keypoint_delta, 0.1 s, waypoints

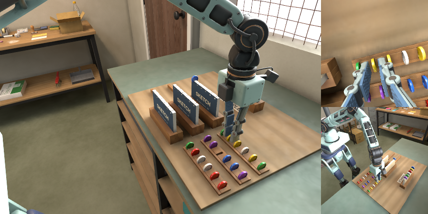R 176 409 450, 0 100 0, 41 0 -91, 17. Base. Camera 457, -4 56 83, 100 7 0

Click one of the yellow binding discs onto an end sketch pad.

R499503501502500499502500499 B500500500
